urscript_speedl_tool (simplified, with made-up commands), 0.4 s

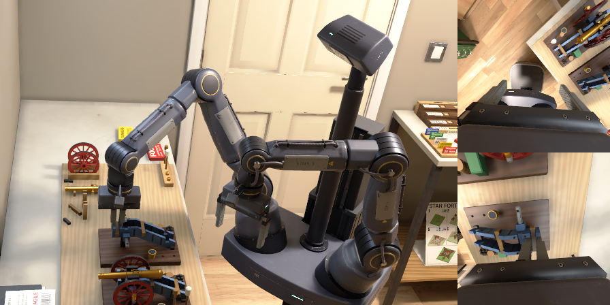R -155 1112 1423, -1 100 1, -98 0 -20, 9. L 163 957 1254, 0 100 0, -84 0 55, 110. Base. Camera 1208, 7 50 86, 99 -14 0

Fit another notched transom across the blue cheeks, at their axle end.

right: speedl(in_tool([-0.001, 0.001, 0.002, 0.00, 0.00, 0.00]), a=5)
right: rq_move(200)
left: speedl(in_tool([0.000, 0.000, 0.000, 0.00, 0.00, 0.00]), a=5)
left: rq_move(0)
set_base([0.000, 0.000, 0.000])
